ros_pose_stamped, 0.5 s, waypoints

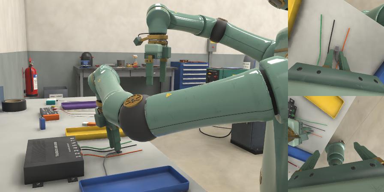R 509 -124 1082, 0 0 -100, 0 -100 0, 110. L 577 40 888, -9 -16 -98, -86 51 0, 18. Camera 173 727 1179, 40 -90 -17, -91 -41 2
right_pose: {position: {x: 0.5089, y: -0.1240, z: 1.0816}, orientation: {x: 1.000, y: 0.000, z: -0.001, w: 0.000}}
right_gripper: {position: 0.1100}
left_pose: {position: {x: 0.5773, y: 0.0397, z: 0.8877}, orientation: {x: 0.493, y: -0.865, z: 0.046, w: 0.077}}
left_gripper: {position: 0.0181}

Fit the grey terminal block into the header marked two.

right_pose: {position: {x: 0.5088, y: -0.1238, z: 1.0817}, orientation: {x: 1.000, y: 0.000, z: 0.000, w: 0.000}}
left_pose: {position: {x: 0.5775, y: 0.0390, z: 0.8736}, orientation: {x: 0.493, y: -0.866, z: 0.046, w: 0.077}}
